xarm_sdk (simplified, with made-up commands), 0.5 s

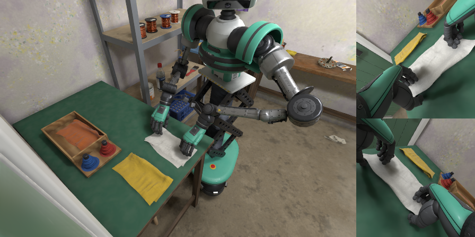R 424 34 796, 4 2 -100, 87 49 4, 39, tips 15 20 124, 21 74 125, 4 74 125, -13 75 122, -27 76 110. L 383 210 795, 4 1 -100, -99 -11 -4, 39, tips 14 -20 124, 21 -74 125, 4 -75 125, -13 -75 122, -28 -76 109. Base. Camera 712 634 1488, -39 -62 -68, -84 55 -1
right.set_servo_cartesian([424.3, 33.9, 795.8, 177.7, 0.2, 119.1])
right.set_gripper_position(343)
right.move_thumb(14.7, 20.4, 124.4)
right.move_index(21.2, 74.1, 125.4)
right.move_middle(4.1, 74.1, 125.2)
right.move_ring(-12.6, 74.7, 121.5)
right.move_little(-27.1, 76.3, 109.5)
left.set_servo_cartesian([382.7, 210.4, 795.3, -177.5, 0.2, -83.9])
left.set_gripper_position(349)
left.move_thumb(14.2, -20.1, 123.8)
left.move_index(21.0, -74.5, 125.1)
left.move_middle(4.2, -74.5, 125.2)
left.move_ring(-12.7, -74.8, 121.7)
left.move_little(-27.7, -76.5, 109.4)
base.move(0.0, 0.0, 0.0)

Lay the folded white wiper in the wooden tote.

right.set_servo_cartesian([424.6, 34.4, 792.3, 177.1, 0.0, 119.1])
right.set_gripper_position(198)
right.move_thumb(16.1, 34.2, 121.6)
right.move_index(21.2, 66.6, 124.4)
right.move_middle(4.1, 70.4, 124.2)
right.move_ring(-12.6, 68.7, 121.5)
right.move_little(-27.1, 70.3, 109.5)
left.set_servo_cartesian([384.1, 211.8, 792.5, -176.5, 0.7, -84.0])
left.set_gripper_position(222)
left.move_thumb(15.9, -32.2, 122.3)
left.move_index(21.0, -68.1, 124.6)
left.move_middle(4.2, -70.8, 124.7)
left.move_ring(-12.7, -69.6, 121.7)
left.move_little(-27.7, -71.5, 109.4)
